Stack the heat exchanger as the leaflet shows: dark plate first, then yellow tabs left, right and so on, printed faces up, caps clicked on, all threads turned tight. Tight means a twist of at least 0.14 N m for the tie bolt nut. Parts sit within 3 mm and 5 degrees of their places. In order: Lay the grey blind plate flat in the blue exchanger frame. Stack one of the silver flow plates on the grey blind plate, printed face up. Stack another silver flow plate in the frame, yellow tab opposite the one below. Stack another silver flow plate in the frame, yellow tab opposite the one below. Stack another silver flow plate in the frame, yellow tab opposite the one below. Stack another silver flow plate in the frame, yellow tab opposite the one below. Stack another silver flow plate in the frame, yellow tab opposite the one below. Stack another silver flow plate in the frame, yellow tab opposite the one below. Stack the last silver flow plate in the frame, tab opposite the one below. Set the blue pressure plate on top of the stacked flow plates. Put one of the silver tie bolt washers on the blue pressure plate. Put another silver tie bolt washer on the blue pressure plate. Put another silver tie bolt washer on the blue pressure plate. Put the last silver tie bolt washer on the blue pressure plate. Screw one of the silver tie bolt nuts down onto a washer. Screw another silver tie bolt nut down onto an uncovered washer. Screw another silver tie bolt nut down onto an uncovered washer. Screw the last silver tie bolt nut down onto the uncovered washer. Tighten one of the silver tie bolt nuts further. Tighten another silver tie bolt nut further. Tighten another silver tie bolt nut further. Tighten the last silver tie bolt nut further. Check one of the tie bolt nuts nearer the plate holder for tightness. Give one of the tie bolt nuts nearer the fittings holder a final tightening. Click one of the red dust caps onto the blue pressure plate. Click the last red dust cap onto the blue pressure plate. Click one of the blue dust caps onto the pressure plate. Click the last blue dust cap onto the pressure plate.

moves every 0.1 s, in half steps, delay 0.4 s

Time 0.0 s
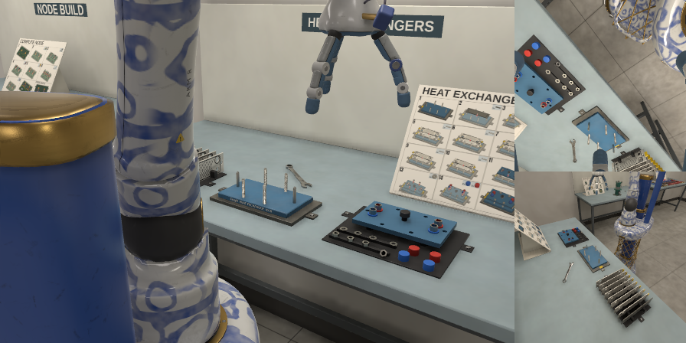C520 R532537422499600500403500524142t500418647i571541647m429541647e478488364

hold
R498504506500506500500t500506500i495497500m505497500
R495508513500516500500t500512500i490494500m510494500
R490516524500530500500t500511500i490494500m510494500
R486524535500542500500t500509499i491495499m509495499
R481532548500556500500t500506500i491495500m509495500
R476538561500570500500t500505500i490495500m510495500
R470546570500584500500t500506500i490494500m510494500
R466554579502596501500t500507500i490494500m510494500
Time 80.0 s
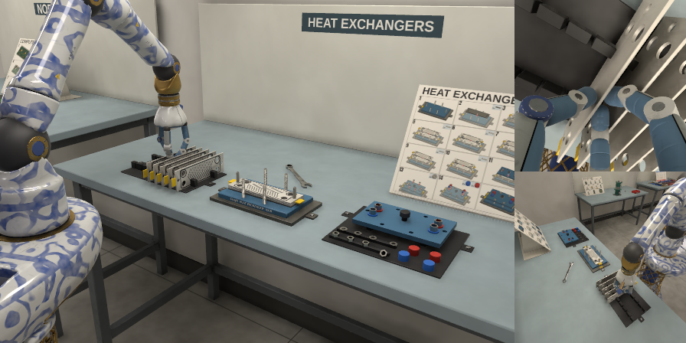C520 R437610571501600500581500441008t500488647i510506647m490506647e405502512

Rt500519490i480488485m519489485
Rt500524486i473485478m525485478
Rm524485479
R500492500i475485479m524485479
R500480500
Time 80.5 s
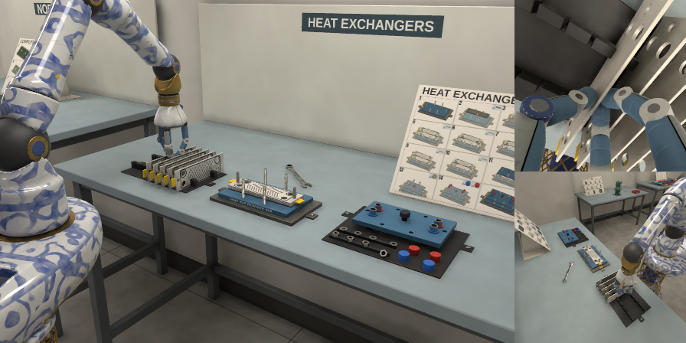C520 R437610571501600500581500441001t500489646i507504646m494504647e405502512

R500466500
R500456500
R497462503497500497500
R488482508491500490500
R480502513485500483500
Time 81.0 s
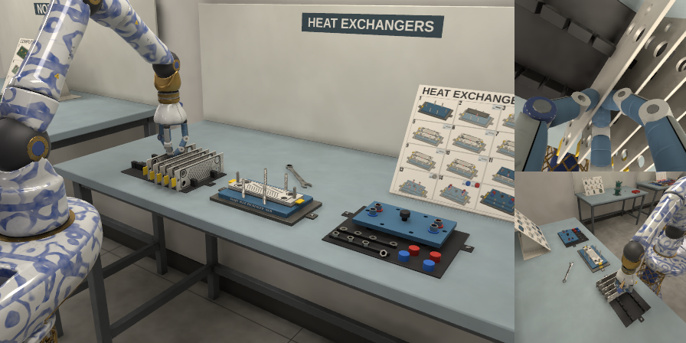C520 R437607571501600500581500441000t500491646i506504646m495504646e405501511

R474508518482500476500
R471508519479500472500
R468510522479498472500
R470512522479498470500
R470510521479500470500
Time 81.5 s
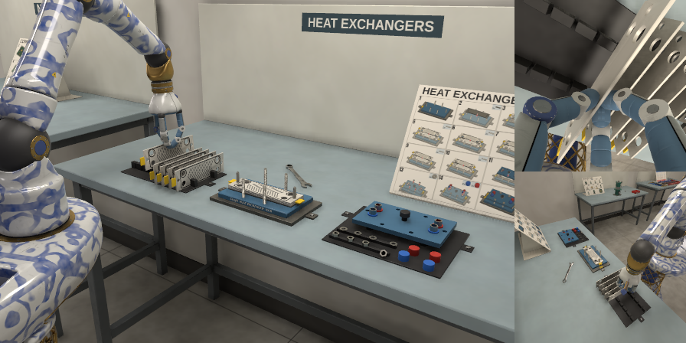C520 R434602573509599493580488441000t500491646i506504646m495504646e400500512

R471508519479500470500
R474508518481500473500
R480512513485500479500
R488516508492500488500
R495512502496500494500
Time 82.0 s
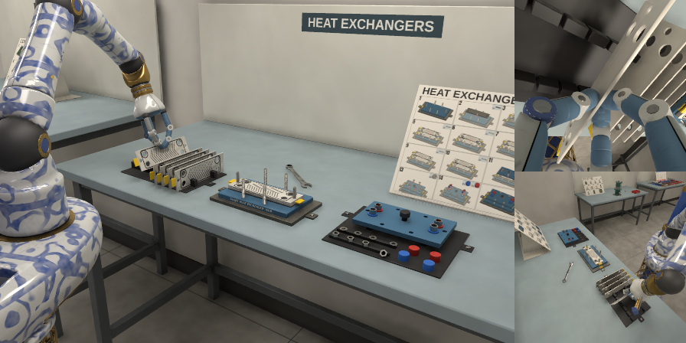C520 R427604578535590474573457447000t500491646i506504646m495504646e389508524

R498506499
hold
hold
Rt500516490i481488485m519488485
Rt500506497i493496496m507496496
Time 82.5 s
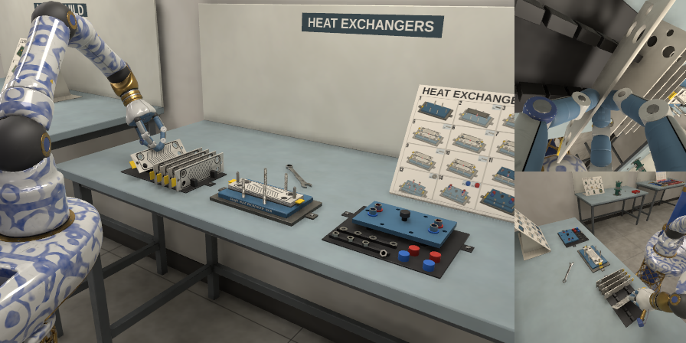C520 R424606580547582466566442452000t500491646i506504646m495504646e381517532

Rt500499500i501500500m499500500
Rt500499500i501501500m499501500
Rt500499500i501501500m499501500
Rt500499499i502501499m498501499
Rt500495500i505502500m494503500
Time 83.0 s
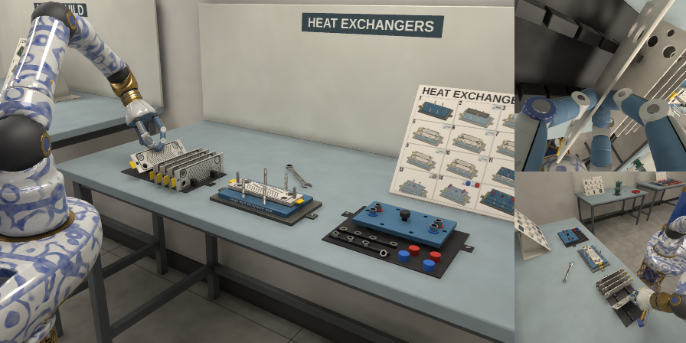C520 R424606580547582466566442452001t500490646i506505646m495504646e381517532

Rt500491499i508504500m492504500
Rt500493500i507503501m492503501
hold
R500502500
R494510504e505504504
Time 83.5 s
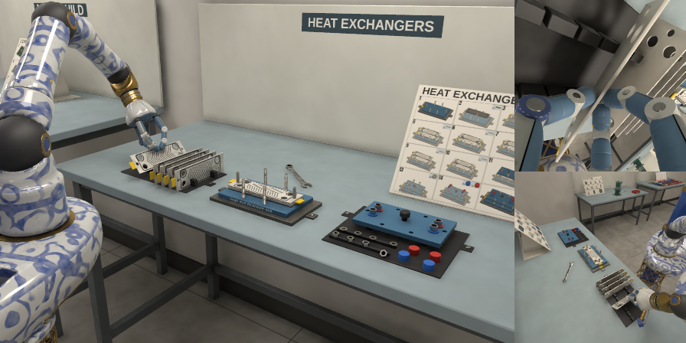C520 R424607580546582466566442452010t500485646i510507646m490507646e381517532

R491520507
R488524508
R486524509
R483524510
R485522511
